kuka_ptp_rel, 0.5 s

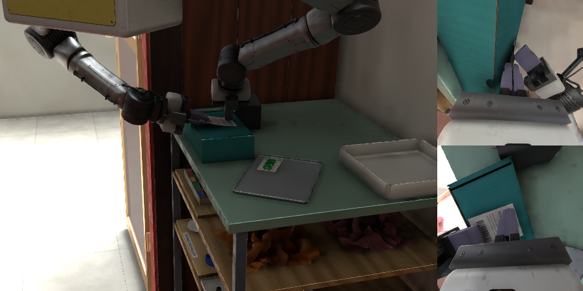R joints 70 29 -119 111 23 -52 -102, 428 -61 91, 41 28 -87, 57 -82 0, 0. L joints 42 30 -109 105 -56 -47 17, 370 -14 83, 68 -69 -26, 18 -19 97, 0. Torso joints 477. Base. Camera -815 -748 563, 80 46 -37, 50 -86 1

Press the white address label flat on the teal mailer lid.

R: PTP_REL {A1 -0.70, A2 -0.65, A3 0.00, A4 -1.41, A5 -0.33, A6 0.62, A7 0.03}
R: GRIP(0.1)
L: PTP_REL {A1 0.15, A2 0.20, A3 -0.07, A4 -0.01, A5 -0.28, A6 0.51, A7 0.26}
